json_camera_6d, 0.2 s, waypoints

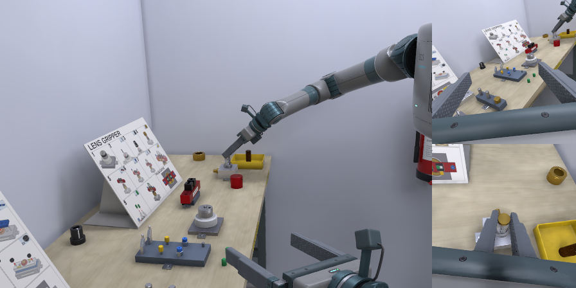R 47 39 1608, -63 60 50, 44 -25 86, 22. L 87 180 678, -51 -13 85, 86 -6 50, 128. Base. Camera 551, -5 -97 -26
{"right": {"position": [0.047, 0.039, 1.608], "rotation": [-0.640, -0.761, 0.111, 0.444, -0.248, 0.861], "gripper": 0.022}, "left": {"position": [0.087, 0.180, 0.678], "rotation": [0.012, -0.989, -0.144, 0.863, -0.063, 0.502], "gripper": 0.128}, "base": [0.000, 0.000, 0.000]}

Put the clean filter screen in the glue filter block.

{"right": {"position": [0.047, 0.059, 1.613], "rotation": [-0.639, -0.761, 0.110, 0.443, -0.248, 0.861], "gripper": 0.000}, "left": {"position": [0.087, 0.180, 0.678], "rotation": [0.013, -0.989, -0.144, 0.862, -0.062, 0.502], "gripper": 0.128}, "base": [0.000, 0.000, 0.000]}
